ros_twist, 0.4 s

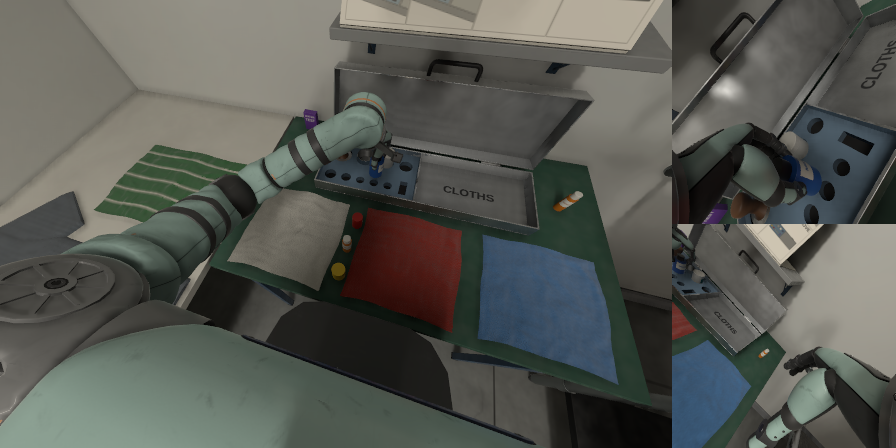R 298 -459 323, 0 0 -100, 100 0 0, 81, tips 13 -10 103, 18 89 104, 3 90 105. L 562 54 98, -1 0 -100, -98 21 1, 31, tips 13 -16 104, 18 -59 105, 3 -60 105. Base. Head 17 54. Camera 129 20 542, 44 17 -88, 29 -96 -4

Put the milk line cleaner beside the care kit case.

right_twist: {linear: {x: 0.000, y: 0.000, z: 0.000}, angular: {x: 0.00, y: 0.00, z: 0.00}}
right_gripper: {position: 0.081}
right_thumb: {thumb_x: 0.000, thumb_y: 0.000, thumb_z: 0.000}
right_index: {index_x: 0.000, index_y: 0.000, index_z: 0.000}
right_middle: {middle_x: 0.000, middle_y: 0.000, middle_z: 0.000}
left_twist: {linear: {x: 0.063, y: -0.142, z: -0.008}, angular: {x: -0.01, y: -0.01, z: -0.20}}
left_gripper: {position: 0.016}
left_thumb: {thumb_x: -0.002, thumb_y: 0.001, thumb_z: 0.001}
left_index: {index_x: 0.000, index_y: 0.000, index_z: 0.000}
left_middle: {middle_x: 0.000, middle_y: 0.000, middle_z: 0.000}
cmd_vel: {linear: {x: 0.000, y: 0.000}, angular: {z: 0.000}}
head: {pan: 0.00, tilt: 0.00}
